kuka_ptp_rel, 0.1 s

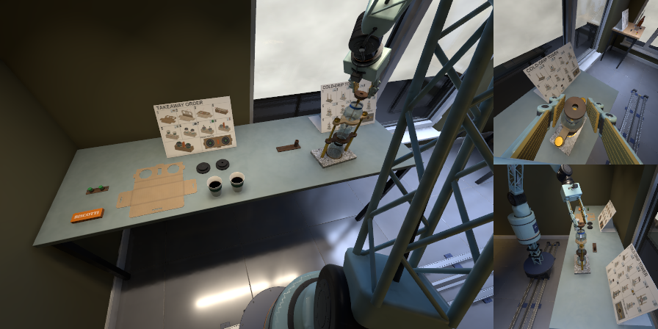R joints 28 26 114 99 -21 106, 727 -501 420, 33 -57 -76, -86 -50 1, 56. Torso joints 220. Base. Camera 56 191 847, 64 -16 -75, -24 -97 0

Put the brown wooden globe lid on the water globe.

GRIP(46.5)
